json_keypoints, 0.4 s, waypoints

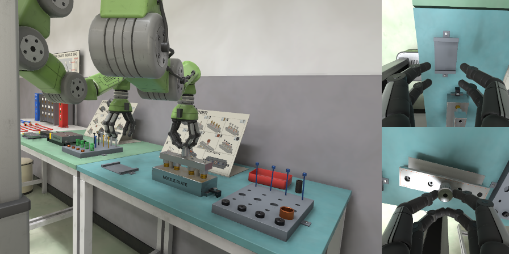R 477 19 126, 0 0 -100, 25 -97 0, 21, tips 18 -18 146, 18 19 146, -18 5 141, -18 -6 141. L 433 335 128, 0 0 -100, 100 0 0, 54, tips 18 35 147, 18 -35 147, -18 -35 147, -18 35 146. Base. Camera -198 -546 299, 78 62 -12, 63 -78 6
{"right": {"points": [477.4, 19.5, 245.6, 472.0, 39.2, 125.5, 482.4, -0.8, 125.6], "thumb": [18.2, -18.3, 146.0], "index": [18.4, 19.0, 146.1], "middle": [-18.4, 5.0, 141.3], "ring": [-18.4, -5.6, 141.3]}, "left": {"points": [432.8, 335.3, 248.3, 469.5, 335.4, 128.3, 395.8, 335.4, 128.3], "thumb": [18.4, 34.8, 146.5], "index": [18.4, -34.9, 146.6], "middle": [-18.4, -34.9, 146.6], "ring": [-18.4, 34.7, 146.2]}, "base": [0.0, 0.0, 0.000]}

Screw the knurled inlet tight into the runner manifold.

{"right": {"points": [481.3, 35.4, 245.1, 489.9, 45.3, 125.1, 473.1, 25.0, 125.1], "thumb": [18.3, 3.5, 136.6], "index": [18.4, -12.8, 130.8], "middle": [-18.4, -10.4, 133.4], "ring": [-18.4, 10.5, 132.7]}, "left": {"points": [432.8, 335.6, 248.1, 470.0, 335.6, 128.1, 395.4, 335.6, 128.2], "thumb": [18.4, 34.4, 146.6], "index": [18.4, -35.4, 146.6], "middle": [-18.4, -35.4, 146.6], "ring": [-18.4, 34.4, 146.2]}}
